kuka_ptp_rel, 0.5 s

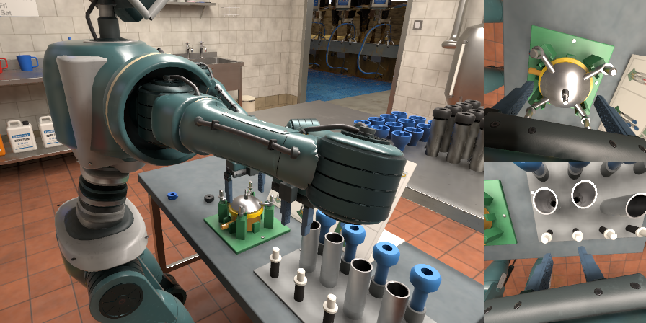R joints 85 77 -100 136 -102 80 50, 300 -280 185, 0 0 -100, 17 -99 0, 44. L joints 83 14 -109 104 78 -72 3, 357 2 114, 0 0 -100, 100 0 0, 104. Torso joints 433. Base. Camera -132 -722 601, 50 76 -40, 84 -55 1

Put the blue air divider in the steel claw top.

R: PTP_REL {A1 0.02, A2 0.06, A3 0.01, A4 -0.01, A5 0.04, A6 -0.01, A7 -0.08}
L: PTP_REL {A1 2.81, A2 15.65, A3 -1.65, A4 17.18, A5 -2.90, A6 -0.75, A7 2.28}
L: GRIP(53.8)
